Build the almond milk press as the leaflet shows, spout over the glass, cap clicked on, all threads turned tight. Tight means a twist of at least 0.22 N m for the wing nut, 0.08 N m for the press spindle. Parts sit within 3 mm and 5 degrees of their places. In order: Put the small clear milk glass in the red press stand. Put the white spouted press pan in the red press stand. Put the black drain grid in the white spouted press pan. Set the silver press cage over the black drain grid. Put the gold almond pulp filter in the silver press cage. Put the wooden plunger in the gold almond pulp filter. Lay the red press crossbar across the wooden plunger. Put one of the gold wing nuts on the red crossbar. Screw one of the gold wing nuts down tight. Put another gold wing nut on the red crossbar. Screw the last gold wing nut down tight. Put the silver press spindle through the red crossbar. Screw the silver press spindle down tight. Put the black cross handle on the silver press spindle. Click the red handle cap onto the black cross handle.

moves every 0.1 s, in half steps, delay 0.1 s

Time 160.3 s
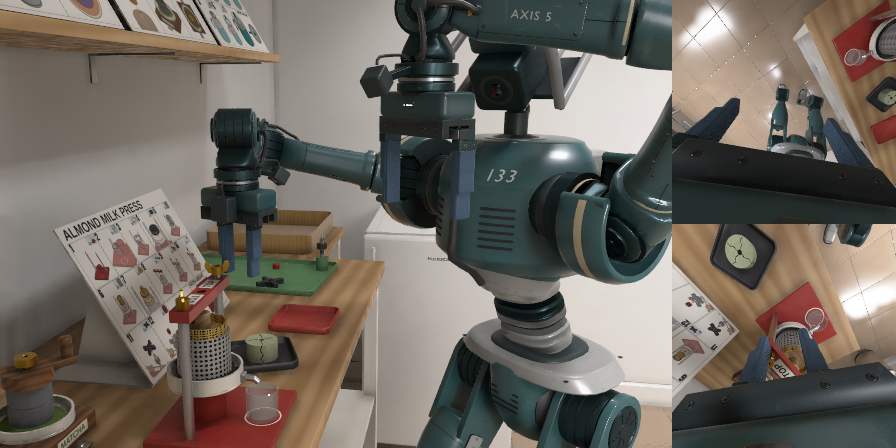C512 R464571488500600500586501449038e464529562 L526534432500600501447500585110e596492408

R492500461498496499500
R479500463498496499500
R472502471500496500500
R466502487500496500500
R464502505499496502500
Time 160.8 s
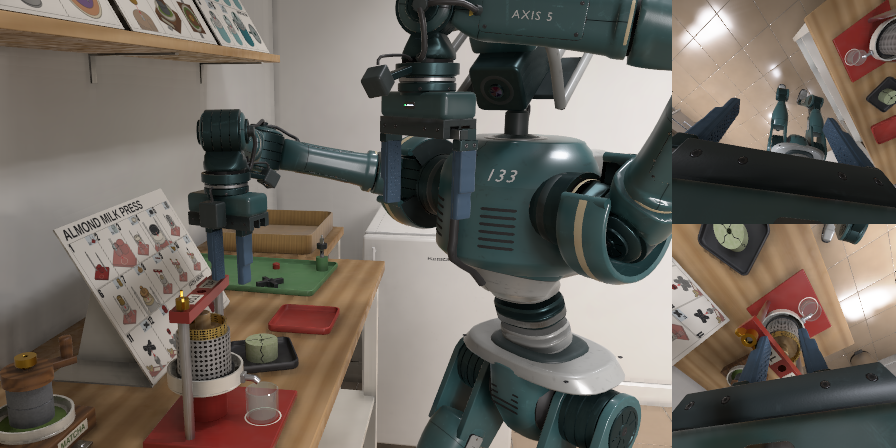C512 R460571479501600501588500453037e465529552 L526535432500600501447500585110e596492408

R469500523499496502500
R477500533e498496530
R494500537500498500500
R511500539500496500500
R521500540502496501500
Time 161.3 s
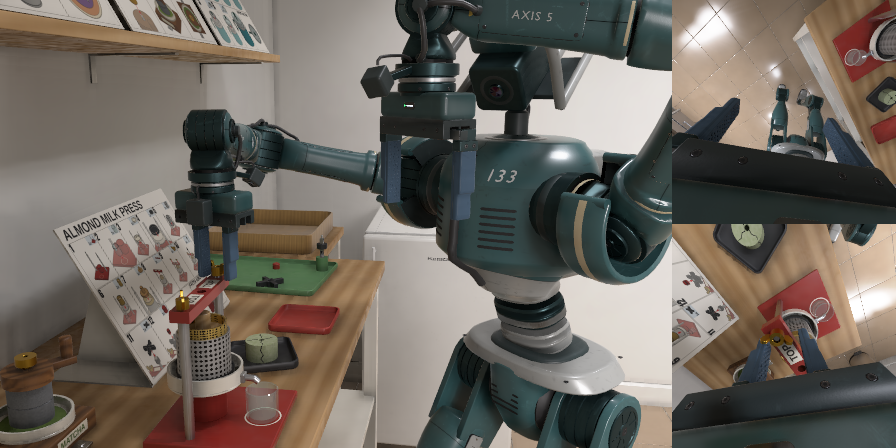C512 R456571486500600500589500455037e465529558 L526535432500600501447500585110e596492408

R526500531502496501500
R532498512500496500500
R538498493
R532500478501498498500
R522500469501496498500
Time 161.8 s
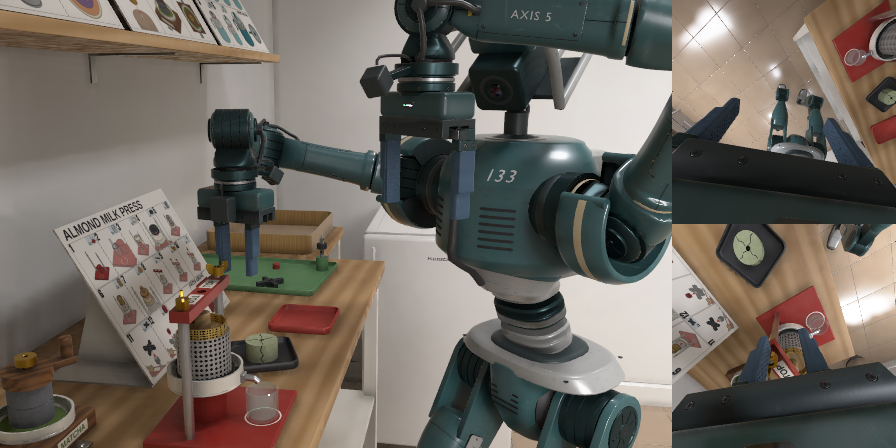C512 R463571489500600500591500458038e464529564 L526535432500600501447500585110e596492408

R506500463500496500500
R490500462500496500500
R479500466498496499500
R471502472498496499500
R465502491500496500500
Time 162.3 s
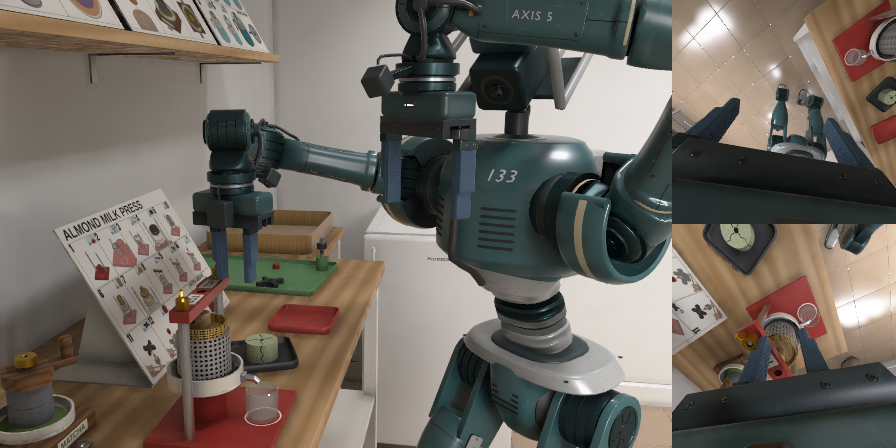C512 R462571480501600500592500462037e465529554 L526534432500600501447500585110e596492408

R462502510
R471500525499496502500
R483500535
R497500540500496500500
R510500540500496500500
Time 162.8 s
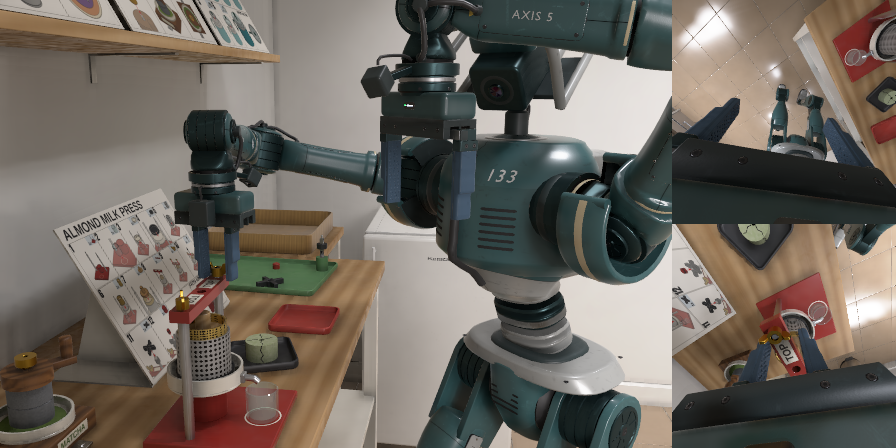C512 R456571485500600500594500465037e464530557 L526535432500600501447500585110e596492408

R521500537502496501500
R530500526
R536500507500496500500
R538500490
R528500477501496498500
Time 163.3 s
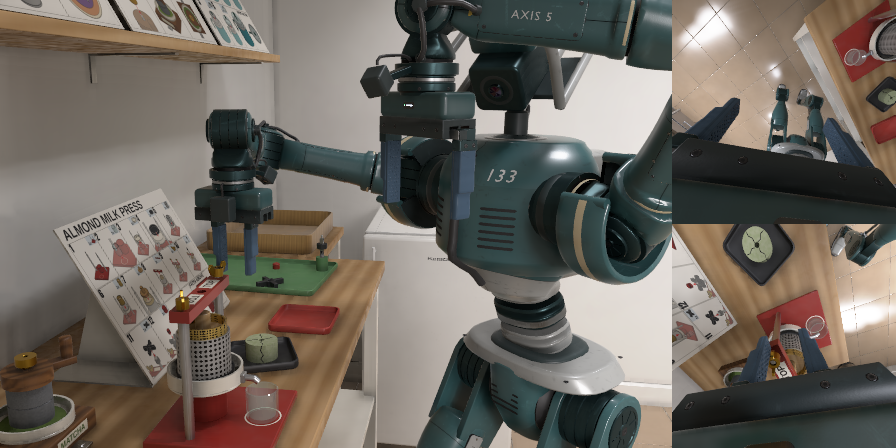C512 R462571491499600500595500468038e464530565 L526535432500600501447500585110e596492408

R515500465
R501500459498496499500
R490500460498496499500e503492466
R478500468500496500500
R470500479500496500500
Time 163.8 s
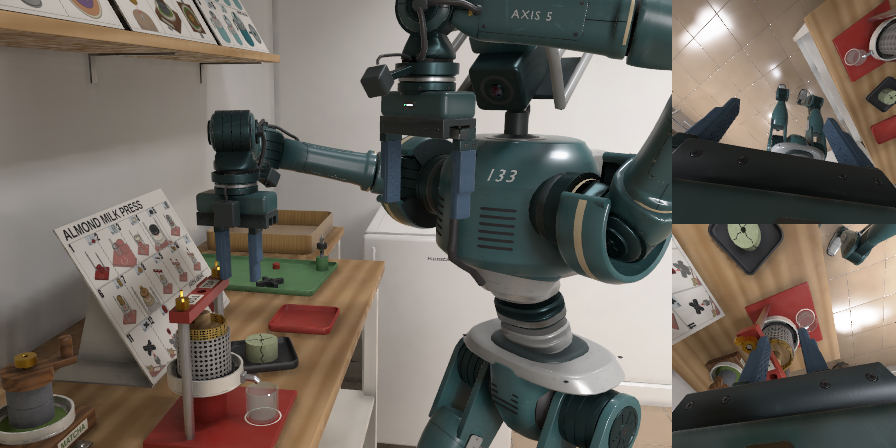C512 R464571482500600500596500471037e465529556 L526534432500600501447500585110e596492408

R463502497499496502500
R463502513499496502500
R472500526
R487500536500498500500
R502500541500496500500
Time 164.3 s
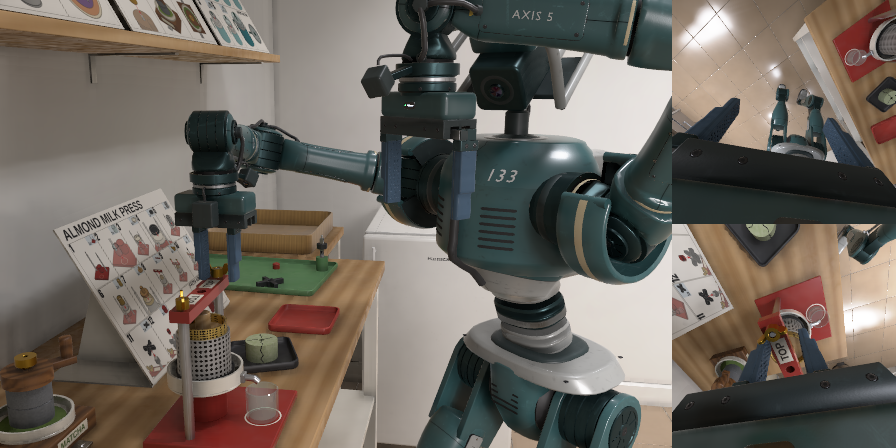C512 R456571484500600500597500474037e465529556 L526535432500600501447500585110e596492408

R510500543500496500500
R521500534500496500500
R532500518
R538500502503498500500
R536500489501496498500
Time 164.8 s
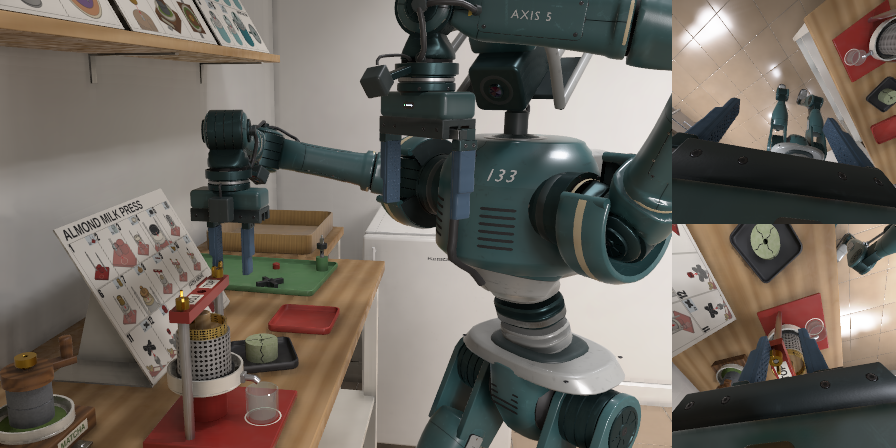C512 R461572492500600500597500477038e464530565 L526535432500600501447500585110e596492408

R525500474500496500500
R510500464500496500500
R498500459500496500500
R490500460500496500500
R478500470500496500500
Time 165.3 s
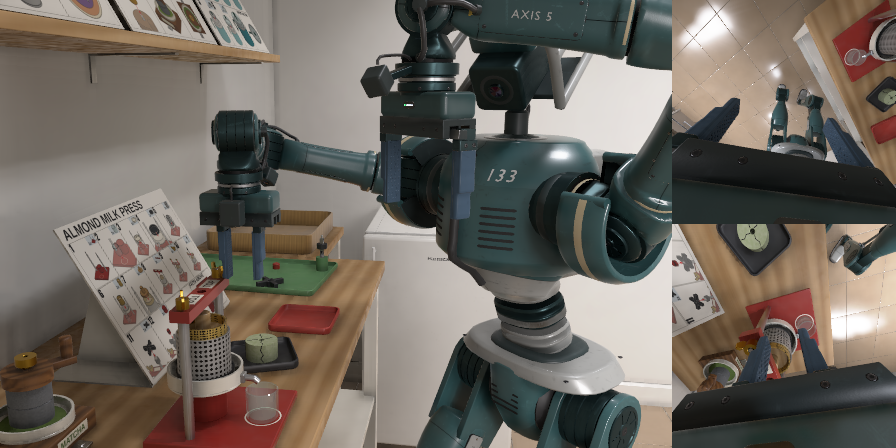C512 R465571484500600500598500481037e464529558 L526534432500600501447500585110e596492408

R466502487500496500500
R461502503
R463502515499496502500
R475502529
R490500536500496500490
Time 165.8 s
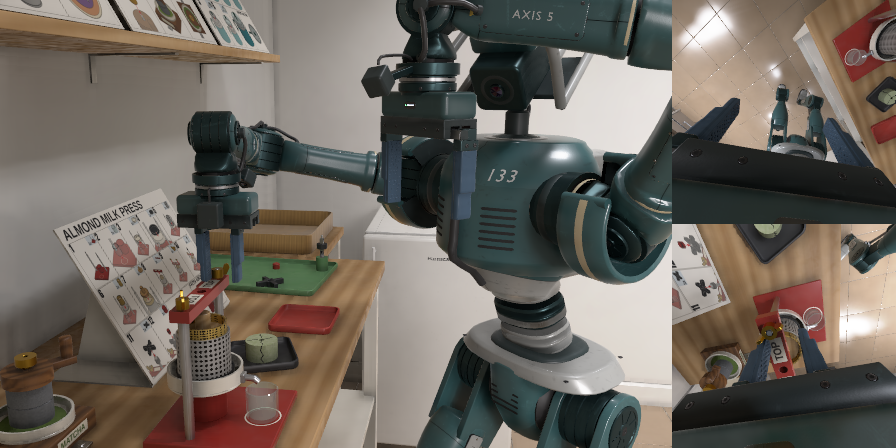C512 R456572483500600500599500484037e465530555 L526535432500600501447500585110e596492408

R494500529
R493500515
R495500503
hold
R500500500
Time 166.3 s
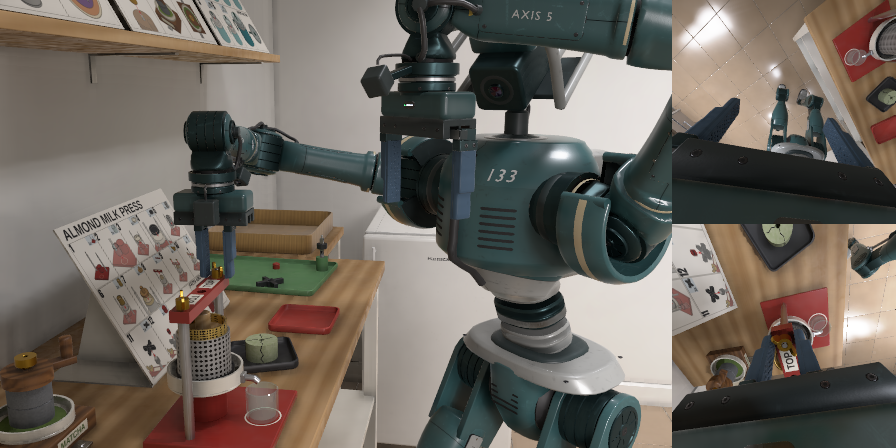C512 R455572488500600500599500486027e464531560 L526534432500600501447500585110e596492408

hold
R500500500500500500483
hold
hold
hold
R499500502500506500500
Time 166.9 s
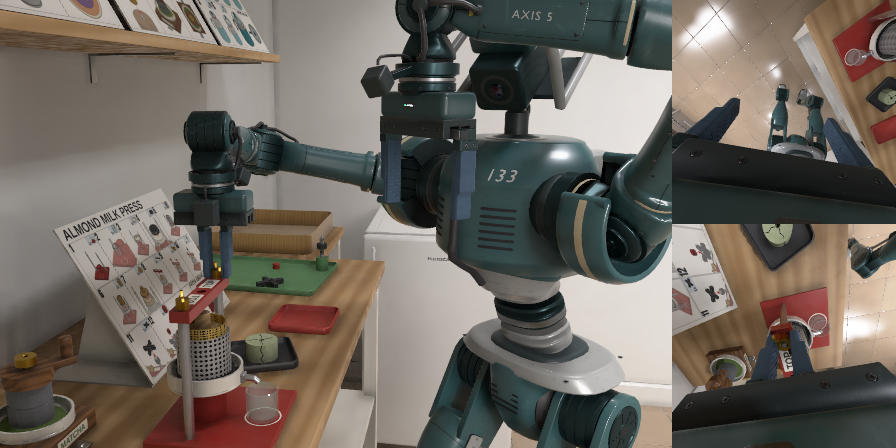C512 R455572487500600500599500486017e464531560 L526535432500600501447500585110e596492408

R499500502500538500493
R499500502500570500500
R499500502500584500500e502490501
R499500502500584500500
R499500502501566498500
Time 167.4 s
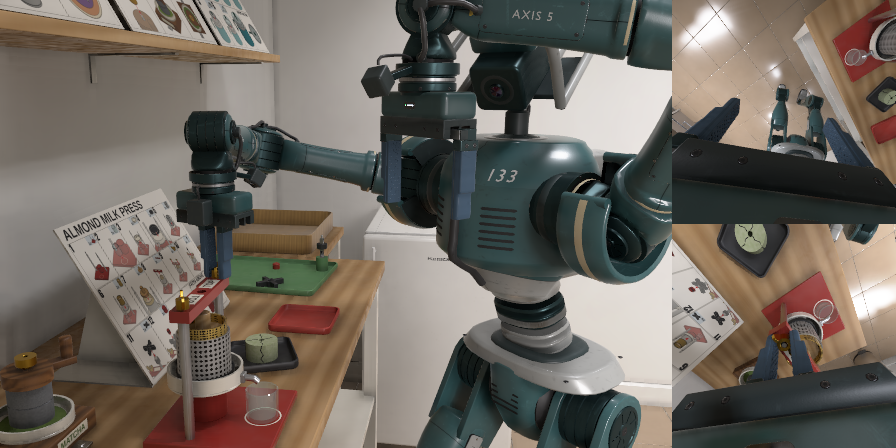C512 R455572487500600500584500445016e464530560 L526534432500600501447500585110e596492408

R499500502501546498500
R499500502500534500500
R499500502500534500500
R499500502500534500500
R499500502500532500500
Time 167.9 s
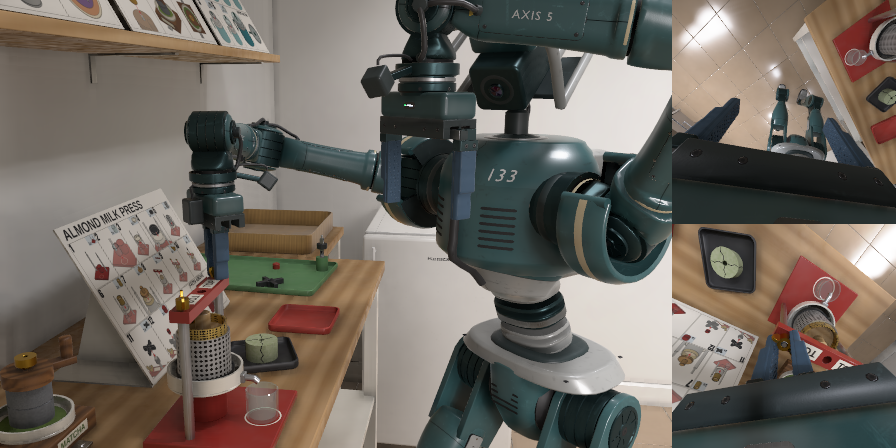C512 R455572487500600500552500414017e465529560 L526535432500600501447500585110e596492408

R499500502500520500500
hold
R499500502500504500500
hold
R499500502500504500519
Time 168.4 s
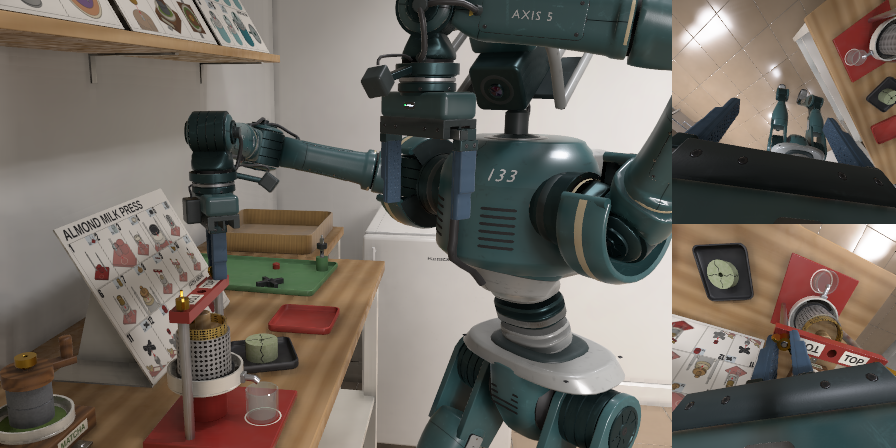C512 R455572487500600500540500408017e465528561 L526535432500600501447500585110e596492408

hold
hold
hold
R500496500
R500484500
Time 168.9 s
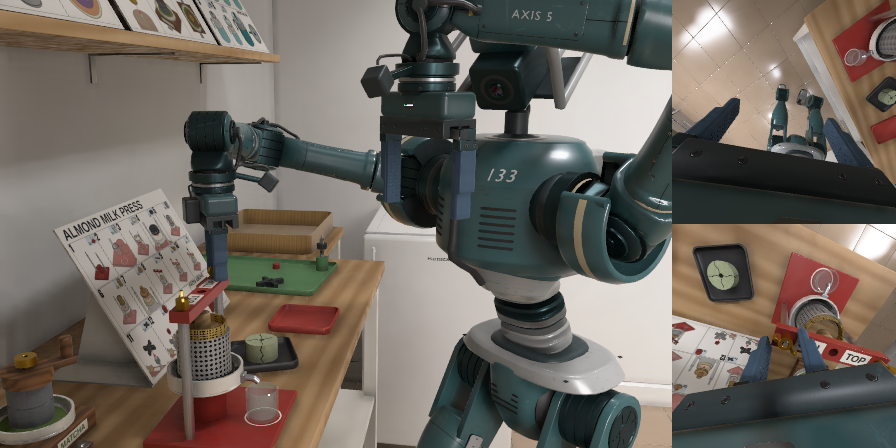C512 R455572488500600500538500408036e465528561 L526535432500600501447500585110e596492408

R502472504500498500500
R506470521500494500500
R509474542500490500508
R514486570500486500500
R519498591500482500500e509506587
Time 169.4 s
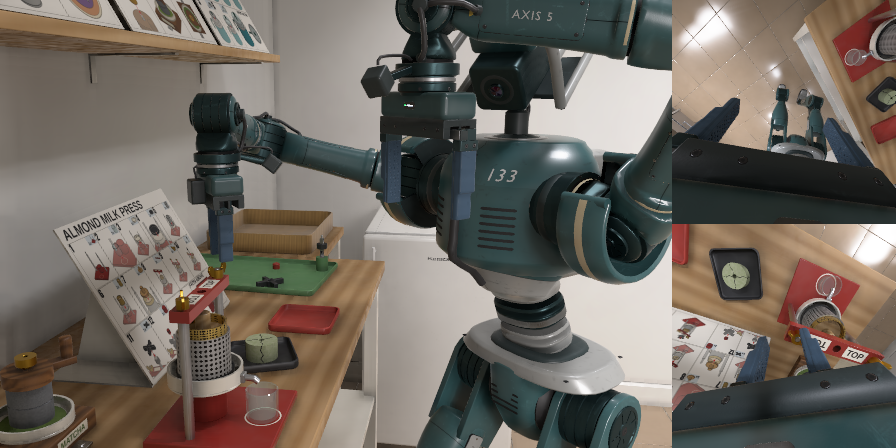C512 R456565494500600500543500410044e465526565 L526535432500600501447500585110e596492408

R521508601501480498500e516512598
R522514603501480498500e523516599
R520518602500480500500
R520520602500478500500
R521520601501478498500
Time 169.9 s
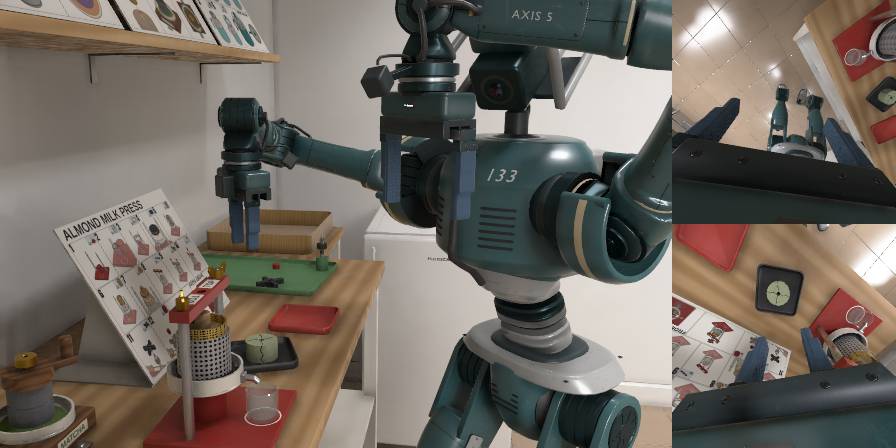C512 R462568522500600499559500420044e470530592 L526535432500600501447499585110e596492408

R523520602503478500500
R522520603503478500500
R520518602501480498500
R520518602500480500500
R520520602500478500500
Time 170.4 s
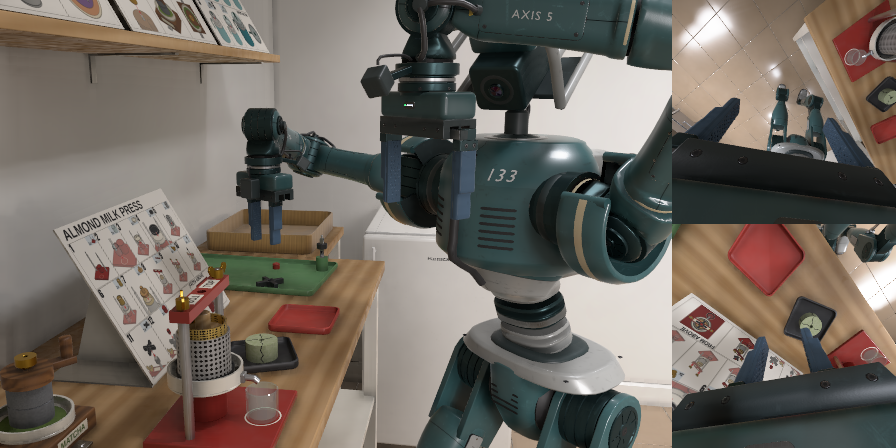C512 R468573550500600500575500434044e486539616 L526534432500600501447499585110e596492408

R521518601501478498500
R521518601503480500500
R521520598502480501500
R521520598500480500500e605522538
R521518601500478500500e610502529
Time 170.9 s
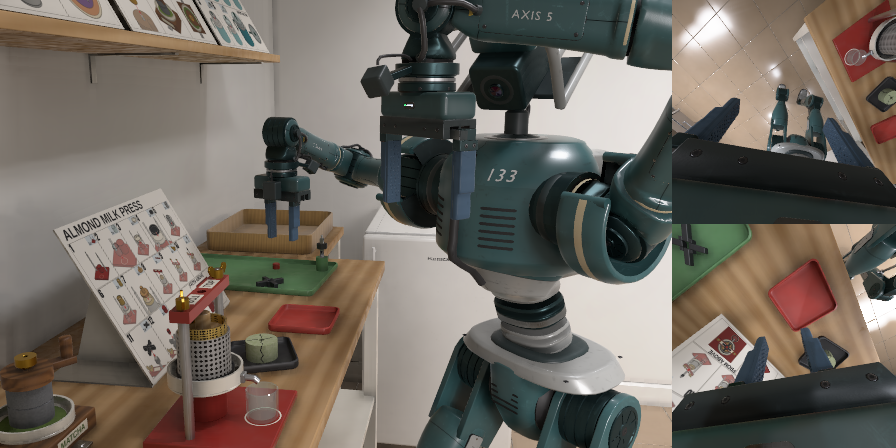C512 R474579578500600500587500450044e513548634 L526535432500600501447499585110e596492408

R520518602500478500500e618476523
R520518599500478500500e611460512 Le500494500
R521520601503478500500e602448501
R520518599502480501500e587460494
R520516602502480501500e576484492
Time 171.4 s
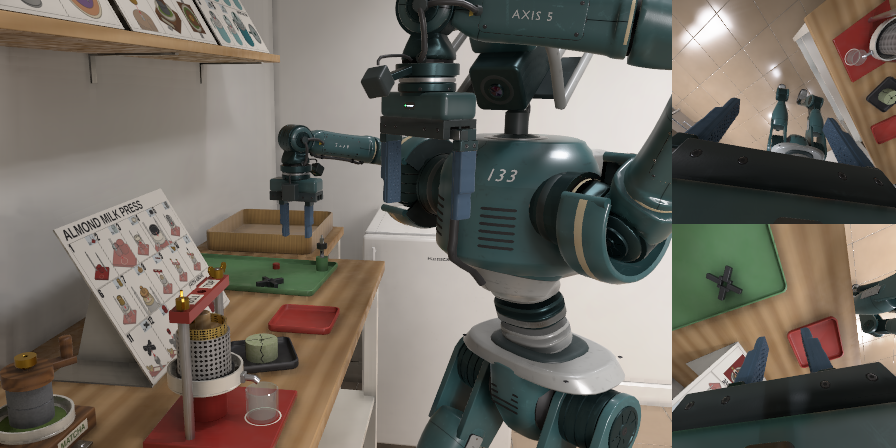C512 R480584606501600500595500468044e544542639 L526535432500600501447500585110e596492408

R522518603502478501500e559502490
R520520602500478500500e545510491
R521518601500478500500e536510492
R521518601502478501500e531506492
R520520602502478501500e524506494
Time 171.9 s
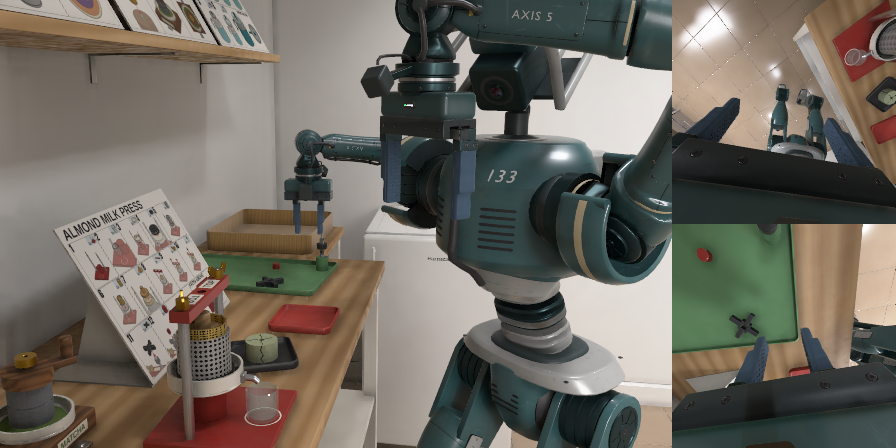C512 R486589634500600499599500488044e560542637 L526534432500600501447500585110e596492408

R520518599503478500500e510510498
R520518599503480500500
R519518591500480500500
R513512567500484500500
R507508541503490500500
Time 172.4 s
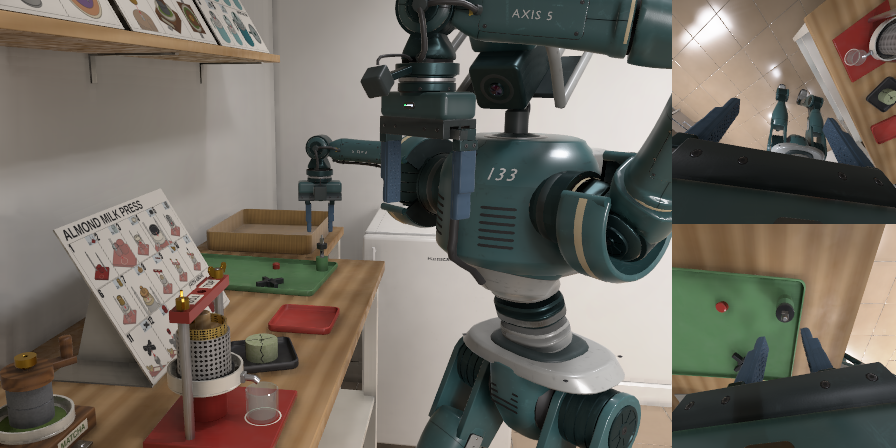C512 R492594661500600499600500507044e562543636 L526535432500600501447500585110e596491408

R503504518
R499500504
hold
hold
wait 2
R501514498
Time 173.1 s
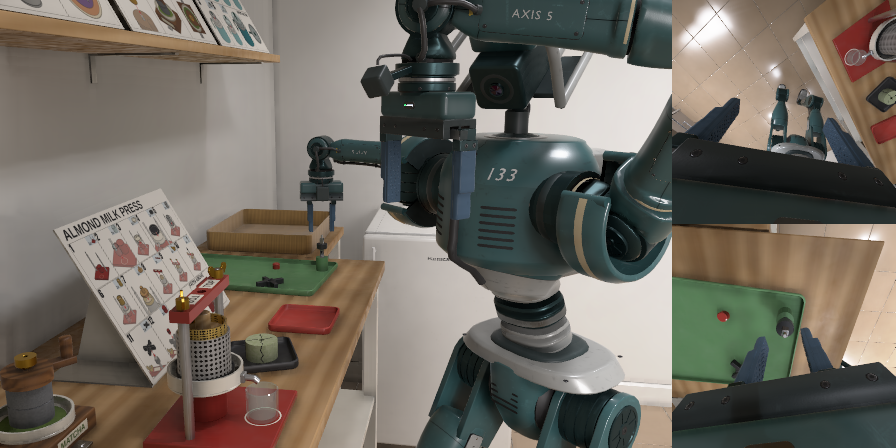C512 R493595665500600501599500510044e562543636 L526534432500600501447500585110e596491408

R501530498499500502500
R501540498
R500544500e500520500
R500540500e497522500
R500534500
